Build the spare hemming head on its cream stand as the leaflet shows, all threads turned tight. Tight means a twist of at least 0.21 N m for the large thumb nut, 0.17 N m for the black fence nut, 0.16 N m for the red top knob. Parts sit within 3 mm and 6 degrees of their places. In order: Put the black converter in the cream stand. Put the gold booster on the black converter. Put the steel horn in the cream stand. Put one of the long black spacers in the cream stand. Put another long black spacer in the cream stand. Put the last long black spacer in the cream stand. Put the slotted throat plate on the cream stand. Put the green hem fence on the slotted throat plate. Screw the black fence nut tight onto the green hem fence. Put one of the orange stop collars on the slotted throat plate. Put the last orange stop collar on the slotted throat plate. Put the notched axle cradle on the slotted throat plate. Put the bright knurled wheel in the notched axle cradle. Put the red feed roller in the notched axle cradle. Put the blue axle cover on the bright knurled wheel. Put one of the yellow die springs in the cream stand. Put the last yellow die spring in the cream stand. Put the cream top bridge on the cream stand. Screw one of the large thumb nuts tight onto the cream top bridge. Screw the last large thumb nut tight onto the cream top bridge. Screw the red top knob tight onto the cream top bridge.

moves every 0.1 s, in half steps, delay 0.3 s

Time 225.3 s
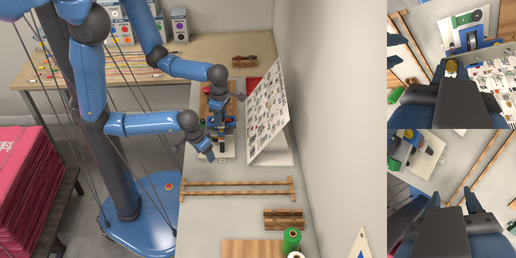C544 R487759480520597516563500422060e396698476 L504747513500600500548500587029e444697565

hold
hold
L500500500500492500500
L500500500500452500500
L500498500500410500500
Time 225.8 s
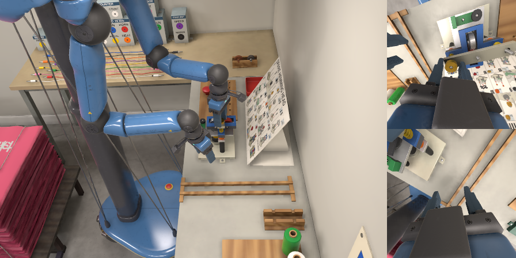C544 R488759480520597516563500422060e396698476 L504747513500600500549500587039e444697565

L500498500500392500500
L500500500500388500500
L500500500500388500500
L500500500502388500500
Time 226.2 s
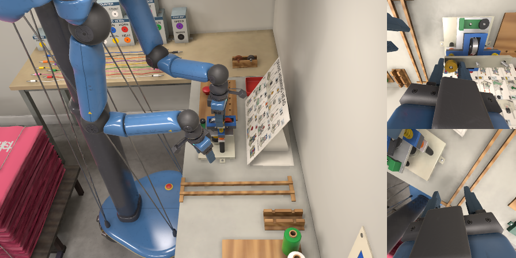C544 R488759480520597516563500422060e396698476 L504747513500600500516500599037e444697565

L500500500502388500500
L500500500500388500500
L500498500500388500500
L498498500500388500500
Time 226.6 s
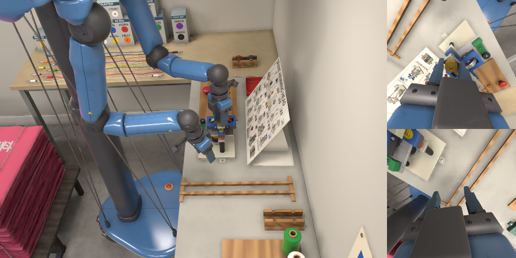C544 R488759480520597516563500422060e396698476 L504747513500600500436500577037e444697565

L500500500500388500500
L500500500500388500500
L500498500500388500500
L500500500500388500500
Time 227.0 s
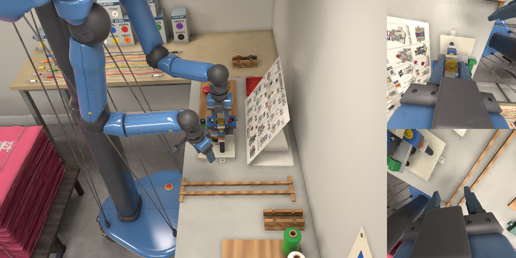C544 R488759480520597516563500422060e396698476 L504747513500600500400500503037e444697565

L500500500500388500500
L498500500500386500500
L498498500500388500500
L500500500500388500500
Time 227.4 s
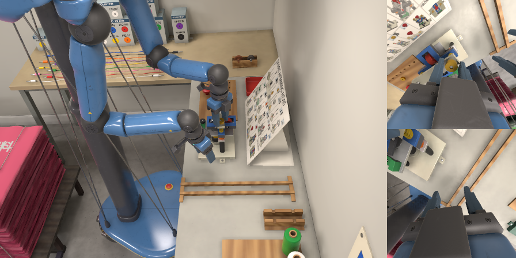C544 R488759480520597516563500422060e396698476 L504747513500600500432500427037e444697565

L500500500500388500500
L500500500500388500500
L500498500500388500500
L500498500500388500500
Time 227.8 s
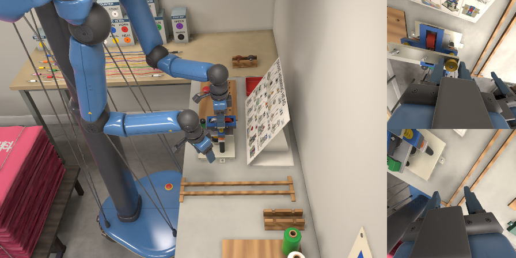C544 R488759480520597516563500422060e396698476 L504747513500600500510500401037e444697565

L500500500500388500500
L500500500500396500500
L500500500500434500500
hold
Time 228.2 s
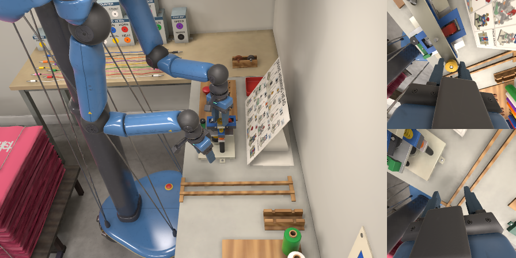C544 R488759480520597516563500422060e396698476 L504747513500600500581500442037e444697565

hold
hold
L500498500500500500478
hold
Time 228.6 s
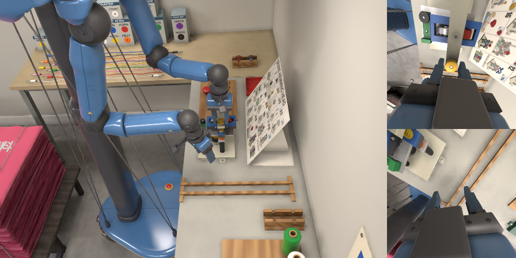C544 R488759480520597516563500422060e396698476 L504747513500600500599500489037e444697565

hold
hold
hold
hold
L500500500500526500500
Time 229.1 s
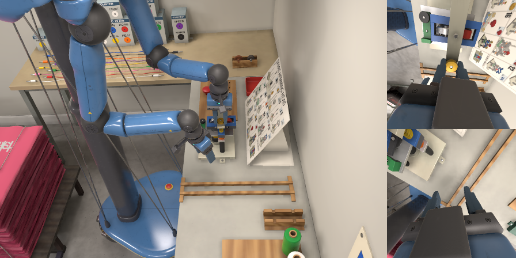C544 R488759480520597516563500422060e396698476 L504747513500600500599500489027e444697565

L500500500500570500500
L500500500500602500500
L500500500500612500500
L500500500500612500500
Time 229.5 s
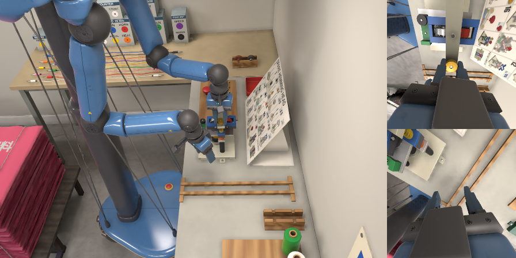C544 R488759480520597516563500422060e396698476 L504747513500600500596500474027e444697565

L498500500500612500500
L498500500500612500500
L498500500500612500500
L500500500500612500500
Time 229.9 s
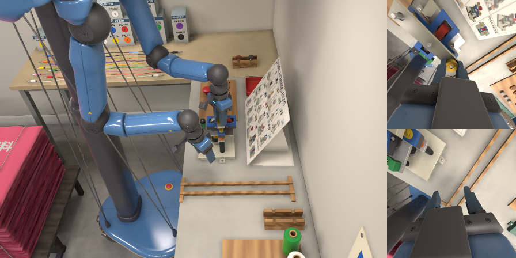C544 R488759480520597516563500422060e396698476 L504747513500600500545500411027e444697565

L500502500500612500500
L500502500500612500500
L500502500500612500500
L498502500500612500500
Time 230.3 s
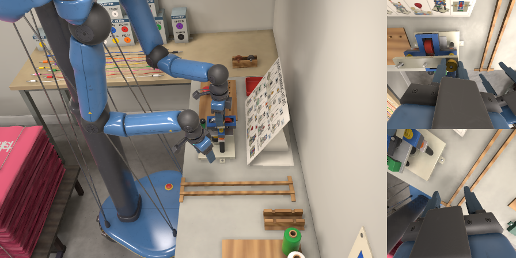C544 R488759480520597516563500422060e396698476 L504747513500600500463500407027e444697565

L498502500500612500500
L498502500500614502500
L500502500500612500500
L500502500500612500500
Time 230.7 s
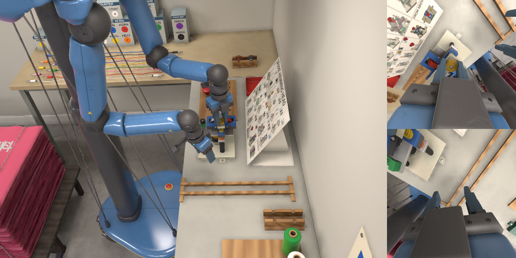C544 R488759480520597516563500422060e396698476 L504747513500600500406500466027e444697565

L500502500500612502500
L500502500500612500500
L500502500500612500500
L500502500500614500500
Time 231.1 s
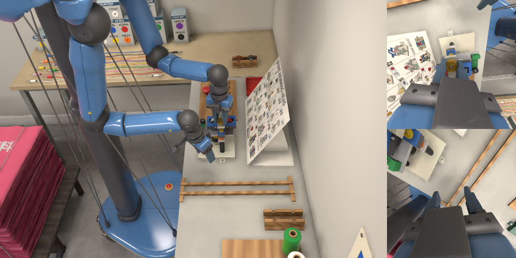C544 R488759480520597516563500422060e396698476 L504747513500600500413500549027e444697565

L500502500500614500500
L500502500500612500500
L500502500500612500500
L500502500500586500500
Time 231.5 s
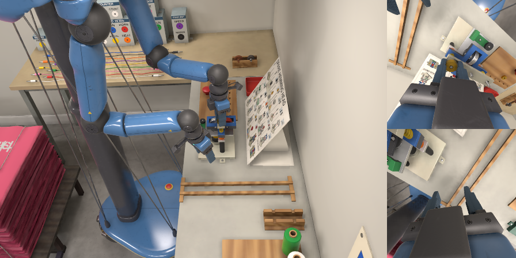C544 R488759480520597516563500422060e396698476 L504747513500600500480500598027e444697565

L500502500500542500500
hold
hold
L500502500500500500510
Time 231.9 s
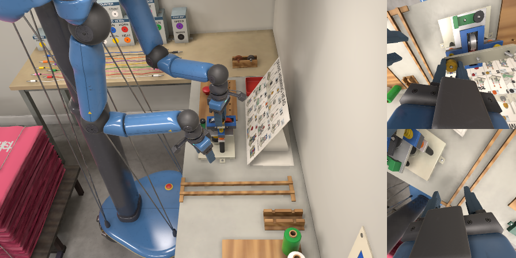C544 R488759480520597516563500422060e396698476 L504747513500600500547500588027e444697565

hold
hold
hold
L500500500
hold
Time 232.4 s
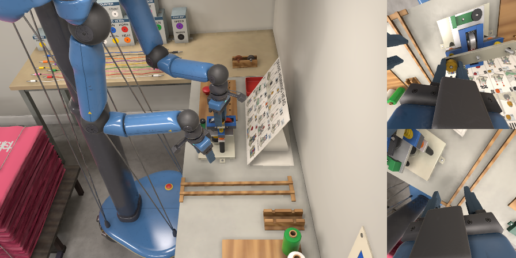C544 R488759480520597516563500422060e396698476 L504747513500600500549500587031e444697565

L500498500500492500500
L500498500500452500500
L500500500500410500500
L500500500500392500500
L500500500500390500500
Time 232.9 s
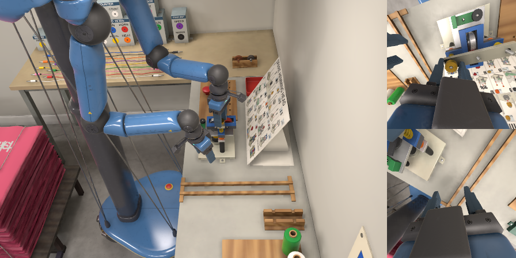C544 R488759480520597516563500422060e396698476 L504747513500600500547500588037e444697565

L500500500500388500500
L500500500500388500500
L498498500500388500500
L498498500500388500500
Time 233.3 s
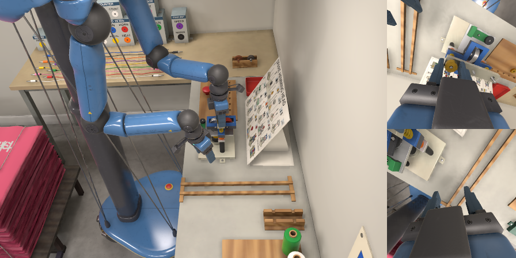C544 R488759480520597516563500422060e396698476 L504747513500600500475500597037e444697565

L500500500500390500500
L500500500500390500500
L500500500500388500500
L500500500500388502500
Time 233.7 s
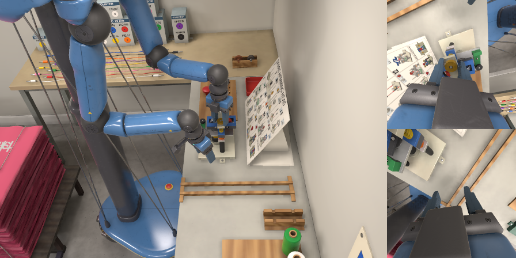C544 R488759480520597516563500422060e396698476 L504747513500600500410500544037e444697566

L500500500500388502500
L500498500500388500500
L500498500500388500500
L500500500500388500500
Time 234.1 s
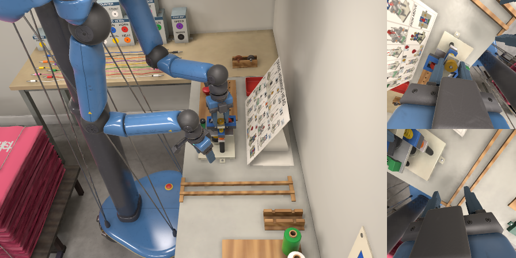C544 R488759480520597516563500422060e396698476 L504747513500600500407500463037e444697565

L500500500500390500500
L500500500500390500500
L500500500500388500500
L500498500500388500500
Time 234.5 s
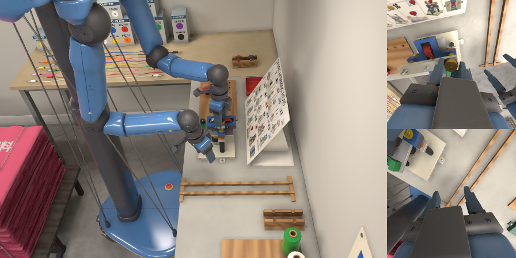C544 R488759480520597516563500422060e396698476 L504747513500600500467500406037e444697565

L500498500500388500500
L500500500500388500500
L500500500500388500500
L500500500500388500500
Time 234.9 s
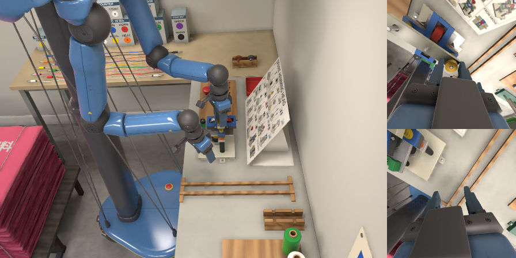C544 R488759480520597516563500422060e396698476 L504747513500600500548500412037e444697565

L500498500500390500500
L500498500500398500500
L500500500500436500500
L498500500500476500500
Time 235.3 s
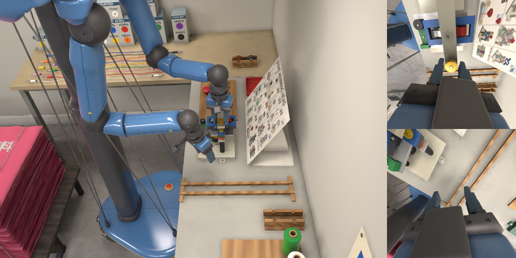C544 R488759480520597516563500422060e396698476 L504747513500600500598500478037e444697565

hold
hold
L500500500500502500478
hold
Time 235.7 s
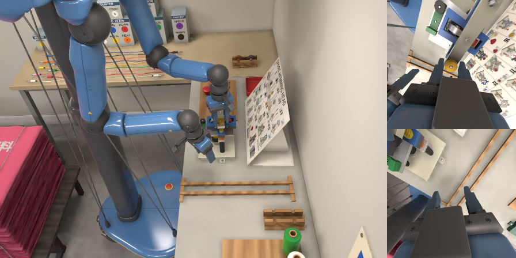C544 R488759480520597516563500422060e396698476 L504747513500600500596500528037e444697565

L500500500500500500500
hold
hold
hold
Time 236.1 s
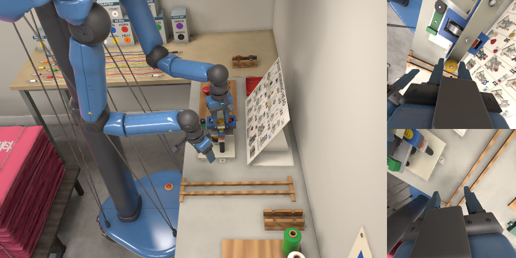C544 R488759480520597516563500422060e396698476 L504747513500600500596500527032e444697565

L500500500500508500500
L500500500500546500500
L500500500500588500500
L500500500500608500500
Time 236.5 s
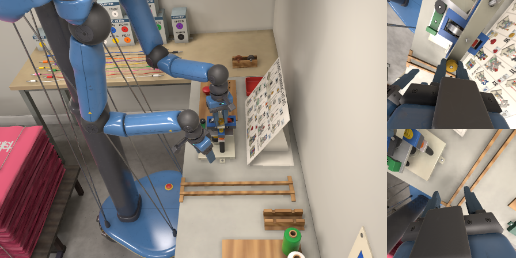C544 R488759480520597516563500422060e396698476 L504747513500600500596500527027e444697565

L500500500500612500500
L500500500500612500500
L500500500500612500500
L500500500500612500500
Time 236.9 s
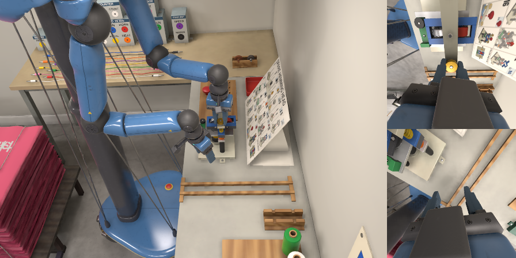C544 R488759480520597516563500422060e396698476 L504747513500600500593500462027e444697565

L500500500500612500500
L500500500500612500500
L500500500500610500500
L500500500500612500500
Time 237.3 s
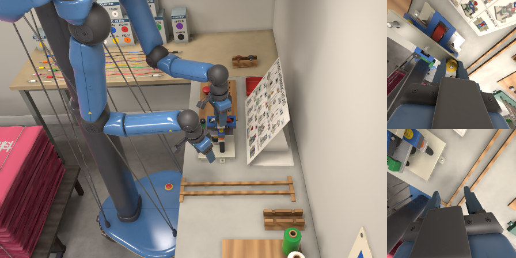C544 R488759480520597516563500422060e396698476 L504747513500600500533500406027e444697565

L500500500500612500500
L500500500500612500500
L500500500500612500500
L500500500500612500500
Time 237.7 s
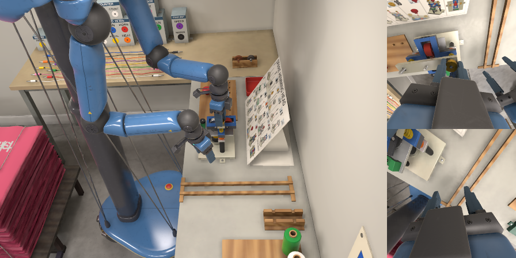C544 R488759480520597516563500422060e396698476 L504747513500600500452500413027e444697565

L500500500500612500500
L500500500500612500500
L500500500500612500500
L500500500500612500500
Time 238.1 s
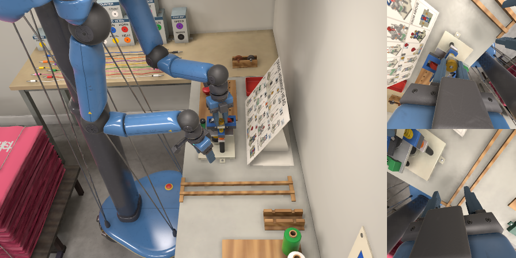C544 R488759480520597516563500422060e396698476 L504747513500600500402500478027e444697565

L500500500500610500500
L500500500500610500500
L500500500500612500500
L500500500500612500500
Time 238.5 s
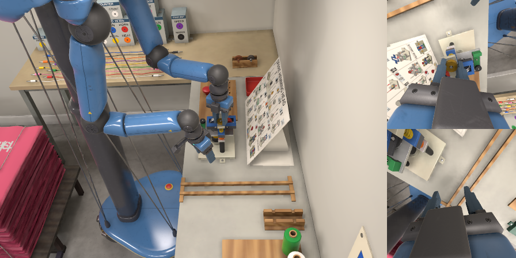C544 R488759480520597516563500422060e396698476 L504747513500600500419500559027e444697565

L500500500500612500500
L500500500500612500500
L500500500500604500500
L500500500500566500500
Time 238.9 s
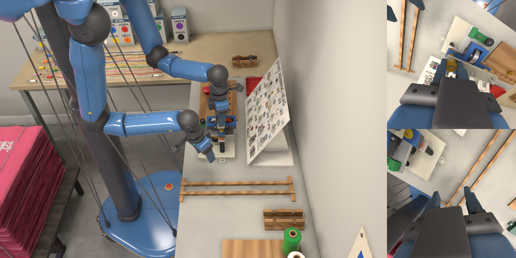C544 R488759480520597516563500422060e396698476 L504747513500600500490500599027e444697565

hold
hold
hold
L500500500500500500510
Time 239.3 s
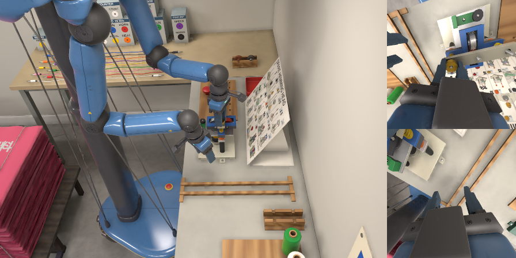C544 R488759480520597516563500422060e396698476 L504747513500600500549500587027e444697565

hold
hold
hold
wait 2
L500500500500474500500
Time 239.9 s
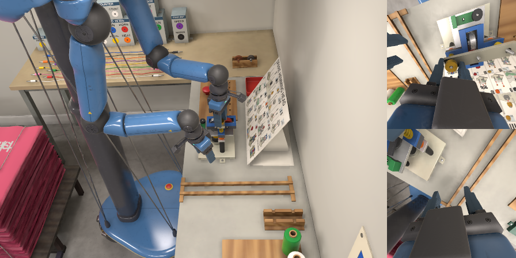C544 R488759480520597516563500422060e396698476 L504747513500600500549500587037e444697565

L500500500500430500500
L500500500500400500500
L500500500500390500500
L498500500500388500500
L498498500500388500500
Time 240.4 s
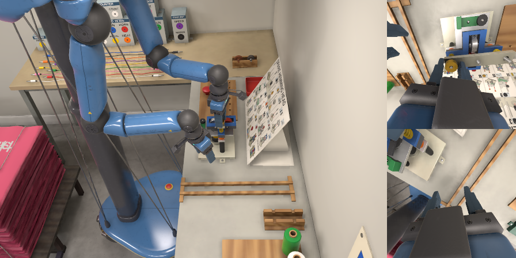C544 R488759480520597516563500422060e396698476 L504747513500600500526500597037e444697565

L500498500500388500500
L500500500500388500500
L500500500500390500500
L500500500500390500500
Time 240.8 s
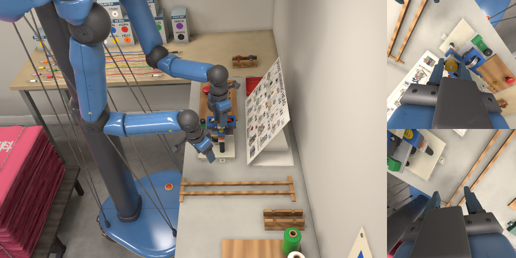C544 R488759480520597516563500422060e396698476 L504747513500600500445500584037e444697566

L500498500500388500500
L500498500500388502500
L500500500500388502500
L500500500500388500500
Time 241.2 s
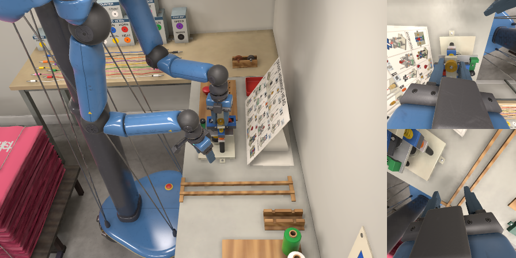C544 R488759480520597516563500422060e396698476 L504747513500600500401500515037e444697566

L500500500500390500500
L500500500500390500500
L500500500500388500500
L500498500500388500500
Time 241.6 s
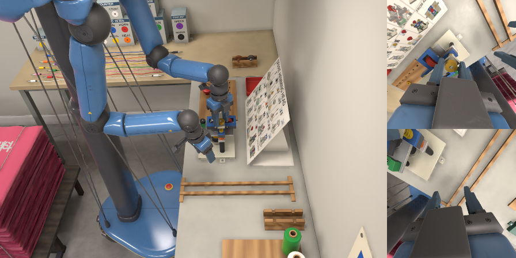C544 R488759480520597516563500422060e396698476 L504747513500600500424500435037e444697565

L500498500500388500500
L500500500500388500500
L500500500500390500500
L498500500500390500500
